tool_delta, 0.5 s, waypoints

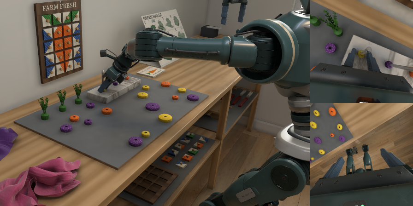R 341 223 1355, 0 100 0, 74 0 67, 110. L -182 511 1223, -55 82 18, 33 1 95, 34. Base. Camera 1366, 3 42 91, 100 -6 0

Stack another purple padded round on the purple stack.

R500500500 L534500453499500499508 B500500500
